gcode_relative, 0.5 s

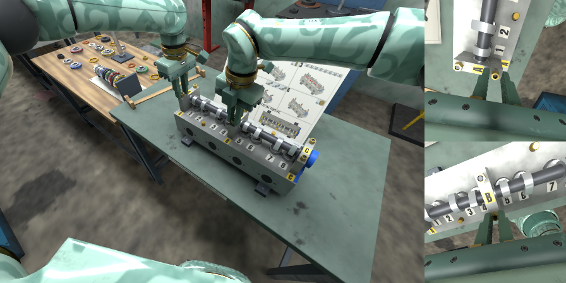R 509 29 187, -1 1 -100, -51 -86 0, 12. L 597 214 187, 0 0 -100, -91 42 0, 22. Base. Head 12 52. Camera 153 16 533, 60 13 -79, 21 -98 0

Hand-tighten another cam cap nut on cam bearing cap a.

T1 G91 G1 X-0.5 Y0.7 Z-0.2 A-0.3 B0.2 C-57.7 S0.2
T2 G91 G1 X-0.7 Y-0.2 Z-1.3 A0.0 B0.1 C-8.3 S0.2
